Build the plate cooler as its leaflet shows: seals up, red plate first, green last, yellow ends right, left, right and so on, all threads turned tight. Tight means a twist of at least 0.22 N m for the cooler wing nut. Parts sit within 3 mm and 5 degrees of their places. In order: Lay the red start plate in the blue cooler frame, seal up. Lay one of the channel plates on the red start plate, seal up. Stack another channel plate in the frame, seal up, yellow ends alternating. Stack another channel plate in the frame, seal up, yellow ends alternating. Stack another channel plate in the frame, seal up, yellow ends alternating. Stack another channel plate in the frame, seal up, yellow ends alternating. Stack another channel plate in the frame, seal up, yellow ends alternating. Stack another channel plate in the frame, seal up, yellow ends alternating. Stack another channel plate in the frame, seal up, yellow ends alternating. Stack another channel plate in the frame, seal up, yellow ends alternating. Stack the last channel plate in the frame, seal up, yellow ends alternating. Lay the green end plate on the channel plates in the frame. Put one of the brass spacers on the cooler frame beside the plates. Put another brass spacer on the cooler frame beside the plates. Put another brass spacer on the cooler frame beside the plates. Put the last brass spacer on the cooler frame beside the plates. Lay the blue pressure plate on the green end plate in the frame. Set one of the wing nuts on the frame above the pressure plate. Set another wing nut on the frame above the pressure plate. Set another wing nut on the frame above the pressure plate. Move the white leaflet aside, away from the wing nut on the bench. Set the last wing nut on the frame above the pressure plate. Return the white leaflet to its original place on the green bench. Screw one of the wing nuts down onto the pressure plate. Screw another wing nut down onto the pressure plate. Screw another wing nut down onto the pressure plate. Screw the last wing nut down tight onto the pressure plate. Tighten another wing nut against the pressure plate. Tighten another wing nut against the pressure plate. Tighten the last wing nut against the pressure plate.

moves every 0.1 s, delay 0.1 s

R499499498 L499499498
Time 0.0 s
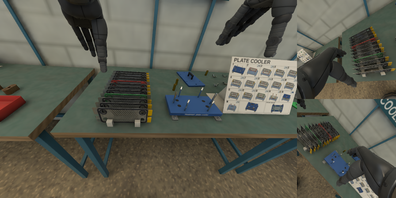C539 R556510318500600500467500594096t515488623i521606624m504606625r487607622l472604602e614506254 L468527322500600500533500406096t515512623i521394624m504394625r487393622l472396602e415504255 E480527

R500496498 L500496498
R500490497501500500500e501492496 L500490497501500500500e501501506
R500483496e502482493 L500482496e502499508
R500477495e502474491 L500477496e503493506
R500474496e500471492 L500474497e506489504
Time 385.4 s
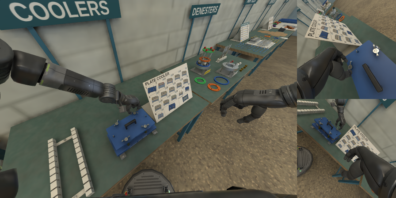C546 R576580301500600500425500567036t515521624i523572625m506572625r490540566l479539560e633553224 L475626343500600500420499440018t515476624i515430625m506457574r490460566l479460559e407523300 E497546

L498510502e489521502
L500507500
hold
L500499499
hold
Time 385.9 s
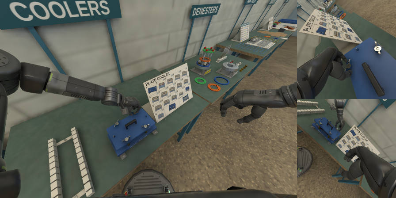C546 R577580301500600500425500566036t515521624i523572625m506572625r490540566l479539560e633553224 L476630344499600500421500438018t515476624i515430625m506457574r490460566l479460559e403532301 E497546

Lt500498500i500502500
L499500499499504499500t501497500
L499500500500507500500t501493499i501507499m500500498r500499498l500500499e518482503
L499498502501508500500t501500500i500501500m500500501r500499500l500501500e507492501
L500499500500509500500t500496499i500504499m501500500r500500499
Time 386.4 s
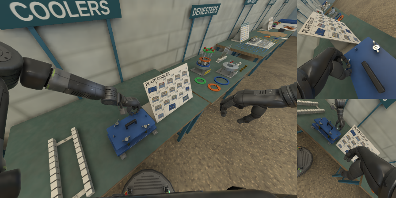C546 R577580301500600500425500566036t515521624i523572625m506572625r490540566l479539560e634553224 L476630344499600500417500444012t515472624i516434625m506457573r490460565l479460559e407528302 E497546

L500500499500510499500t499502501i499499501m500500501r500500501
L498500499500510499500t500498500i500502500
L498499499500510500500t501494499i501506499m500500498r500500498l501499498
L499499500500512500500t500501500i500499500m500500501r500500501l501500500
L500499500500515500500r500500501l500500501
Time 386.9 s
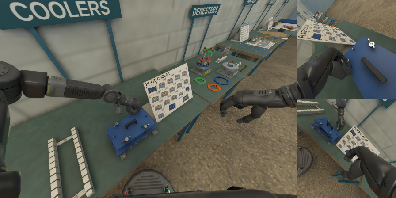C546 R577580301500600500425500566036t515521624i523572625m506572625r490540566l479539560e634553224 L476630344500600500409500459007t516469624i516437625m506457573r490460565l479461558e399539300 E497546

L499500500500518500500
L499500500500519500500
L499500500500519500500
L499499500500519499500
L499499499500519499500t498501500i500501500
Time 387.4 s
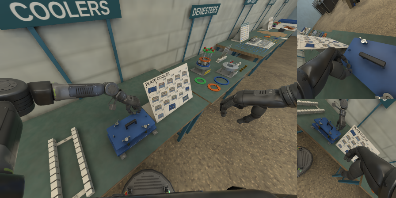C546 R577580301500600500425500567036t515521624i523572625m506572625r490540566l479539560e634553224 L476630344500600500400500494014t517473624i515432625m506457575r490460566l478461560e395555300 E497546

L499500499500519500500e508509505
L499500499500519500500t497501500
L499499500500519500500t496501500
L499499500500519500500
L499500499500520500500
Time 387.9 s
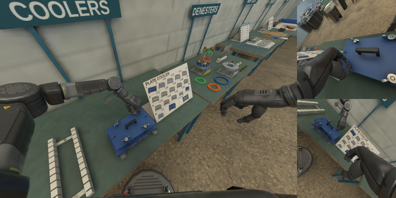C546 R577579301500600500425500567036t515521624i523572625m506572625r490540566l479539560e633553224 L476629344500600499403500525014t517473624i515432626m506457575r490460566l478461560e399558302 E497546

L499500499500520500500t495500500i501502499e517503509
L499500500500519500500
L499499500500519501500t494500500
L499499499500519500500i501503500
L499499499500519500500t495499500i501502500
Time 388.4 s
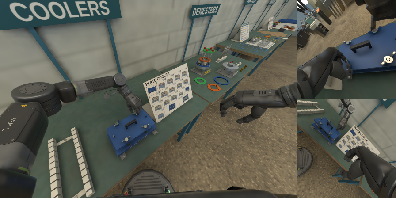C546 R577580301500600500425500566036t515521624i523572625m506572625r490540566l479539560e633553224 L476630344500600500418500557014t517473625i515432625m506457575r490460566l478461560e407561306 E497546

L499500499500519500500t497494499i501506499m500500498r500500498l501500499
L499500499500519500500t498493498i501508498m500500497r500500497l501500497e520499508
L499500499500520500500t497495499i501506499m500500497
L498500499500517501500t496497499i501504499m500500497r500500497
L498500498500512501500t495498499m500500497l500499498
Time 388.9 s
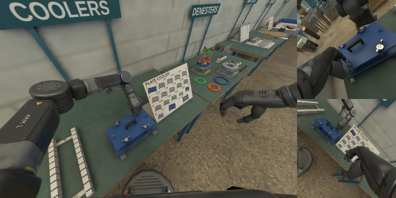C546 R576580301500600500425500567036t515521624i523572625m506572625r490540566l479539560e633553223 L476630344500600500442500581013t521472624i515432625m506457572r490460564l479461557e416562310 E497546

L498500498500508500500t494499499i501503499l500499499
L498499498500507500500m500499500
L498499498500507500500t494495499i501507499
L498499498500507500500t495490498i502511498m500500498r500499498l500499498
L498499498500507500500t495489497i502513497m500500497r500500497
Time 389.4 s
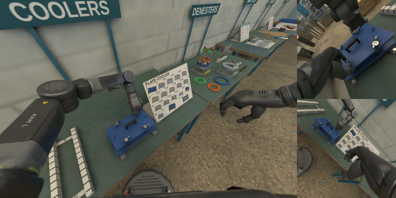C546 R576580301500600500425500566036t515521624i523572625m506572625r490540566l479539560e633553224 L476630344500600500453500589014t521472624i514432625m506456570r490460562l479460556e421562311 E497546

L498500498500507501500i502512497r500500497l500499498
L497500498500508501500t494492498i502509498m500500497r500499497l500499498
L497499498500508500500t493494499i501508499m500500497r500499498l500499498
L497499498500507500500t493495499
L497500498500507500500t493495499i501507498m500499499r500499499
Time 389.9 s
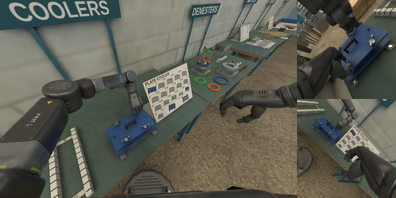C546 R576580301500600500425500567036t515521624i523572625m506572625r490540566l479539560e633553224 L476630344500600500464500593013t522471624i514432626m507456565r490458558l478458552e423563312 E497546

L499499499500499500500t493497499i501506498m500500501r500499500l501501501
Lm500500502r500500501
Li501506499
Lm500500502r500501502l500500501
hold
hold
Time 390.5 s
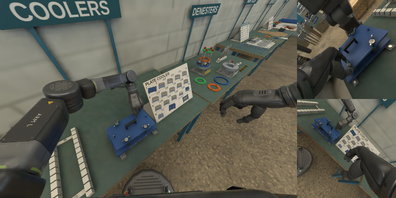C546 R576580301500600500425500566036t515521624i523572625m506572625r490540566l479539560e633553224 L476630344500600499464501593013t522472624i515432625m507456567r490459559l479459553e424563312 E497546

L498498499500497500500t494498499i501504499m500500502r499500502l500500501
L498498499500492500500t494501500i501501500m500499503r499500503l501501504
L498495498500485500500t494504500i501498500m499499504r500500504l500501503
L499491498500480499500m499499504r500499503l500500503
L500484499500480499500t495504500i500498500r500500502l500500502e480489495
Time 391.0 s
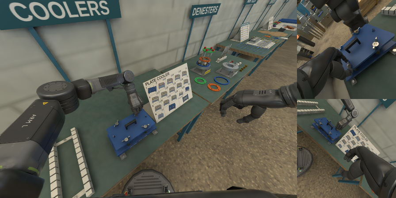C546 R576580301500600500425500567036t515521624i523572625m506572625r490540566l479539560e633553224 L476629343500600499449501586016t518474624i515431625m506455570r490459563l479460557e420563311 E497546

L502479499501481500500t496502500m500500502r500500502
L506480499501476500500t499501500
L509486499500468500500r500501501l500501501
L511489499500461499500t501499500i500501500m500501501r500501501e472490488
L512491499500457499500e474484488
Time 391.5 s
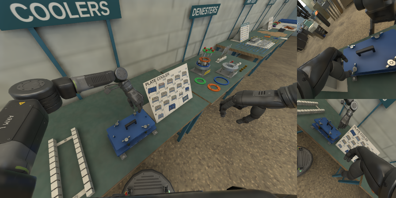C546 R576580301500600500425500567036t515521624i523572625m506572625r490540566l479539560e633553223 L480620343500600500411500545019t514477624i515429626m506456573r490459566l478461559e405557306 E497546

L512492498500456500500m500501501e480478489
L512492499500457500500m500500501e487469491
L511493499501463499500e498462495
L510495499501468499500e507457497
L509495499500471500500
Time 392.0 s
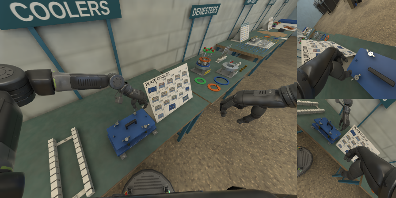C546 R577580302500600500425500567036t515521624i523572625m506572625r490540566l479539560e634554224 L486617343500600500402500480018t515476624i515430626m506457574r490460566l478461559e400544302 E497546

L507495499500475500500
L505496499500480499500
L503497500500483499500
L503497499499484500500e529470497
L504497499499484500500e512490500
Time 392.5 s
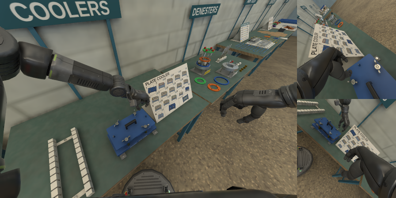C546 R576580301500600500425500567036t515521624i523572625m506572625r490540566l479539560e633553224 L490615343500600500419500441018t515476624i515430626m506456574r490460566l478461559e416517301 E497546

L504497500500484500500e494510503
L503496501501484500500e487520505
L502497501500486500500e490519505
L501498500500492500500
hold
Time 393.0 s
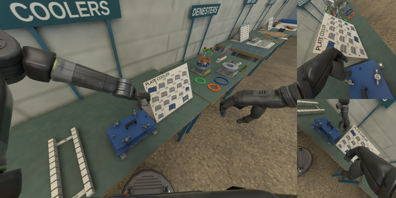C546 R576580301500600500425500566036t515521624i523572625m506572625r490540566l479539560e634553224 L492614343500600500435500424018t515476624i515430626m506456574r490460566l478461559e413523303 E497546

hold
L500499500
B499498503
B493490514
B484478531
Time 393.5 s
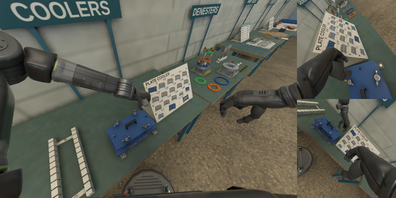C546 R577580301500600500425500566036t515521624i523572625m506572625r490540566l479539560e635553223 L493615343500600500435500424018t515476624i515430626m506456574r490460566l478461559e414524302 E497546

B476467547
B472459557
B470455562
B470455562
B474462555
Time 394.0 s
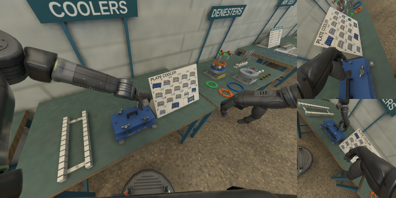C546 R577580302500600500425500567036t515521624i523572625m506572625r490540566l479539560e630554223 L493614343499600500435500424018t515476624i515430626m506456574r490460566l478461559e412524308 E497546

B481472541
B489484523
hold
hold
hold
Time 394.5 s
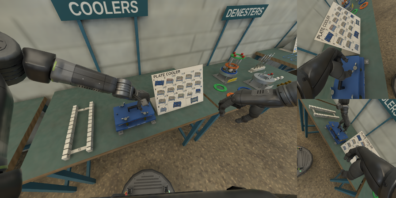C546 R575580302500600500425500566036t515521624i523572625m506572625r490540566l479539560e633553225 L491615343500600500436500424018t515476624i515430626m506456574r490460566l478461559e411524303 E497546

hold
hold
hold
hold
hold
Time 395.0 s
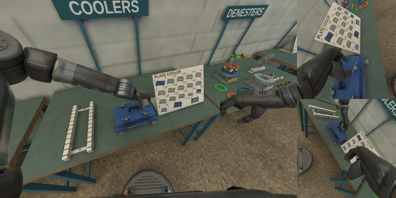C546 R577580302500600500425500567036t515521624i523572625m506572625r490540566l479539560e633553224 L492614343499600500435499424018t515476624i515430626m506456574r490460566l478461559e413524303 E497546

hold
R498499500 L499506500e498513504
L500515500e495524507
L500527501500499500500
L501533502500499499500
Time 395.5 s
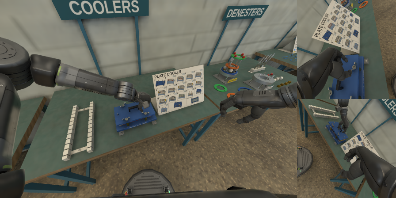C546 R577580301500600500425500566036t515521624i523572625m506572625r490540566l479539560e633554224 L492619343499600500436500424018t515476624i515430626m506456574r490460566l478461559e411529304 E497546

L500530501
L499520501
L499509500
hold
hold
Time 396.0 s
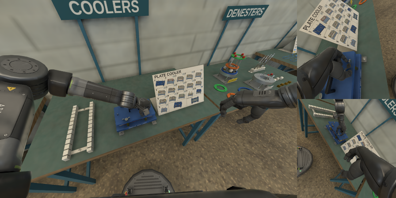C546 R577580301500600500425500567036t515521624i523572625m506572625r490540566l479539560e633553224 L493630344500600500436500423018t515476624i515430626m506456574r490460566l478461559e412541308 E497546

hold
hold
L499499499
hold
L499499499
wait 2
L499499499500514500500t501498500i500503500
L500500499500527500500i500503499e507482499
L500499500500526500500t501493499i501508498m500500498r500500498l501500498
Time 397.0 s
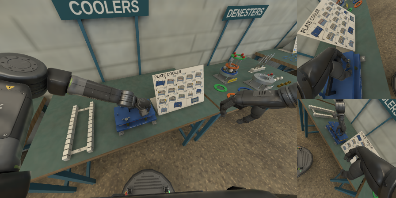C546 R577580301500600500425500566036t515521624i523572625m506572625r490540566l479539560e633553224 L493630343500600500422499437016t515475624i515432625m506456574r490460566l478461559e413537307 E497546

L499499500500519500500t500501500i500501500m500500501r500501500l501500500e518480501
L499498502501515500500t500497500i500503500m500500499r500500499
L499499500501514499500t500495499i500506499m500500498r500499498l500499498
L499499499500515499500t500491498i501510498m500500497r500500497l501500497
L498499499500517500500t499495499i500505499m500500497r500500497l501500497
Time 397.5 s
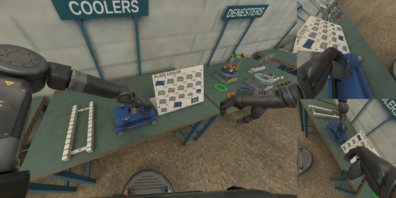C546 R576580301500600500425500567036t515521624i523572625m506572625r490540566l479539560e633553224 L493630343500600500407500463008t516470623i516437625m506457571r490460563l479460557e411539307 E497546

L498499500500519500500t499499500i500502500m500500497r500500497l500500498
L499499500500519500500m500500497l500499498
L499500500500519500500r500499498
L499500500500519500500
L499499500500520500500t498500500i500501500m500500501r500499501l500500501
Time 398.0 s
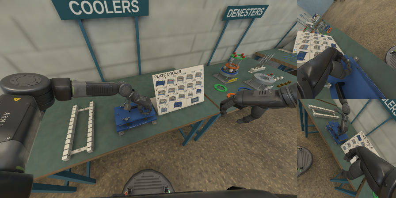C546 R577580301500600500425500567036t515521624i523572625m506572625r490540566l479539560e633553224 L493630344500600500400500496007t517469624i515438625m506457568r490459560l479460554e407555307 E497546

L499499499500520499500t498501500m500500502
L499499499500519499500i500501500r500500502l500501502
L499500500500518500500t499502500i500497500m500500502r500501502l500501502
L499500500500519500500t499501501i500501500m500500502e516505506
L499499499500519500500t499502501i500498500m500500502r500500502
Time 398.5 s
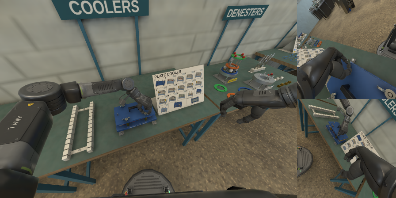C546 R577580301500600500425500567036t515521624i523572625m506572625r490540566l479539560e633553223 L493630343501600500404501528009t517470624i515436625m506457570r490460563l479461557e411561308 E497546

L499500499500519500500m500500502l501500501
L499500499500519500500
L499499499500519500500i500499500
L499500499500519501500l500500501
L499500499500519501500
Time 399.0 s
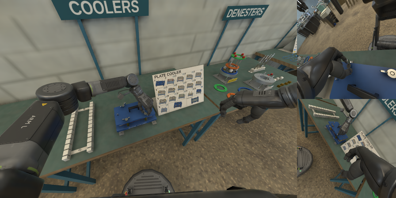C546 R577580301500600500425500567036t515521624i523572625m506572625r490540566l479539560e633553223 L493630343501600500422501562011t518471625i515434625m507457572r490459564l479461558e421565311 E497546

L499499499500519500500m500500501
L499499499500519500500r500500501e520498503
L499500499500519500500
L498500499500517500500
L498499498500513500500
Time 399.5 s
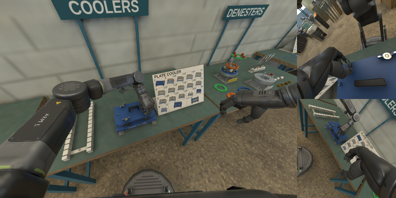C546 R576580301500600500425500566036t515521624i523572625m506572625r490540566l479539560e633553223 L493630343501600499444501583012t520471625i515433625m507457573r490459565l479461559e430565312 E497546

L498500498500509501500
L498500498500507501500
L498500498500507500500
L498500498500507500500
L497500498500507500500
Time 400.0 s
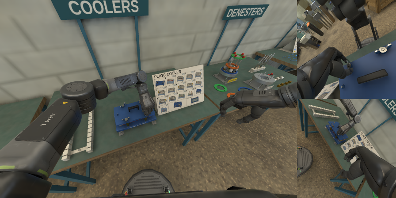C546 R576580301500600500425500566036t515521624i523572625m506572625r490540566l479539560e633553223 L493630343501600499458501591012t521472625i515433625m507457573r490459565l479461559e435565313 E497546

L497500498500507500500
L497500498500507500500
L497500498501507501500
L497500498501507501500
L497500498500507500500
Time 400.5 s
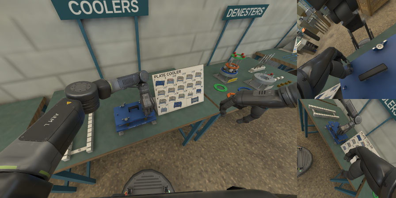C546 R576580301500600500425500567036t515521624i523572625m506572625r490540566l479539560e633553223 L493630343500600500468500595012t522472625i515433625m507457573r490459565l479461559e438565313 E497546

L497500499500507500500
L497500499500508501500
L498499499500498500500
hold
hold
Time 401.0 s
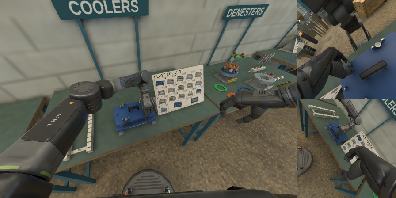C546 R576580301500600500425500566036t515521624i523572625m506572625r490540566l479539560e633553224 L493630344501600499471501596012t522471625i515433625m507457573r490459565l479461559e441565313 E497546

hold
hold
L499499498500497500500
L498498498500492500500t493502500i501500500
L498495499500485500500t493504500i500498500m500500501l500500501
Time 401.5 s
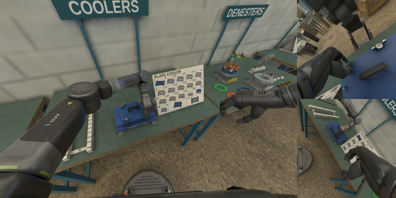C546 R576580301500600500425500567036t515521624i523572625m506572625r490540566l479539560e633553223 L493630343501600499466501594012t520472625i515433625m507457573r490459565l479461559e438566313 E497546

L498492499500481500500t495504500i500497500r500500501
L498484499500481499500t496504500e476490499
L496479500500482499500i500498500
L491481503501476500500i500499500
L486486505500468500500
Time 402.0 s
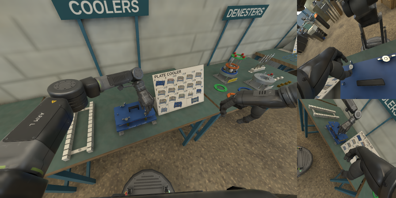C546 R576580301500600500425500566036t515521624i523572625m506572625r490540566l479539560e633553224 L492623344501600500438501578018t515477625i515430625m507457574r490459566l479461560e428562313 E497546

L482490506500462500500e454490487
L481493507500458500500e454487484
L481494507500456499500t500499500e458486483
L481495506500456499500e462484482
L481496506500456500500e468478481
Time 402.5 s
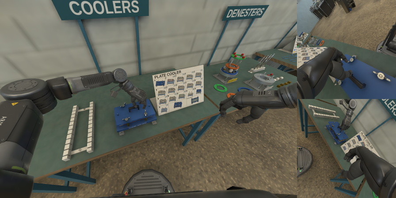C546 R577581301500600500425500567036t515521624i523572625m506572625r490540566l479539560e634554223 L484620348500600501401500516018t515476625i515430625m507457574r490459566l479461560e405557306 E497546

L482499506500457500500e476474484
L484497507500461499500e486468488
L486499505500466499500e498462493
L486499505500469500500e505463496
L487499504500471500500e502478496
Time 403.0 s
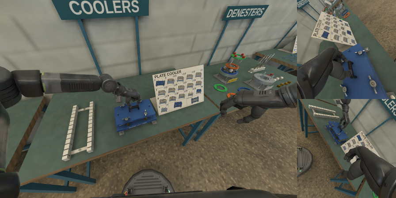C546 R577580301500600500425500567036t515521624i523572625m506572625r490540566l479539560e634553223 L475619351500600501415500447018t515476625i515430625m507457574r490459566l479461560e395541299 E497546

L489500504500473500500e496499497
L488500505500473500500e491514497
L485499506500467500500e492516498
L482500507500460500500e497514501
L482500508500457500500e506507506
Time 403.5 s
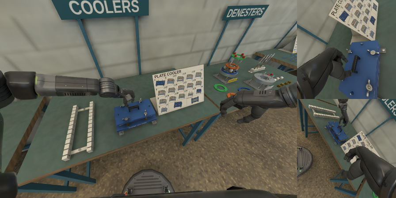C546 R577580301500600500425500566036t515521624i523572625m506572625r490540566l479539560e634553224 L467619354500600500463500407018t515476625i515430625m507457574r490459566l479461560e393541297 E497546

L481501508500455500500e513505510
L481502508500455500500e516506512
L481504508500456500500e521504514
L482506508500458500500
L484509506500463501500
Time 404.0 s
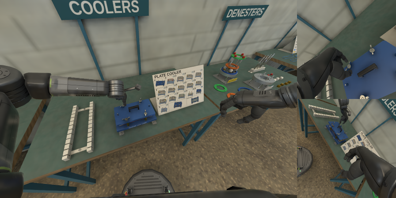C546 R577580301500600500425500567036t515521624i523572625m506572625r490540566l479539560e633553223 L458621359501600500542500409018t515476625i515430625m507457574r490459566l479461560e401544303 E497546

L489515503499474501500
L493520502499484500500
L496518501500493500500
L498513500
L499507499
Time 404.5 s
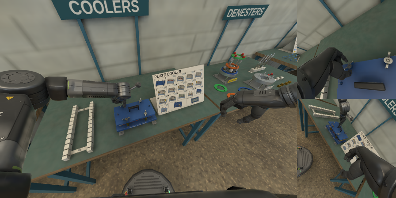C546 R577580301500600500425500567036t515521624i523572625m506572625r490540566l479539560e633553223 L454629360500600500565500424018t515476625i515430625m507457574r490459566l479461560e405550306 E497546

hold
hold
hold
L498500501500514500500t500498500i500501500e493493496
L498500501500528501500t501493499i501505499m500500499r500500499l500500499
L498499500500535500500t500498500i500502500m499500500r500501500l501500500
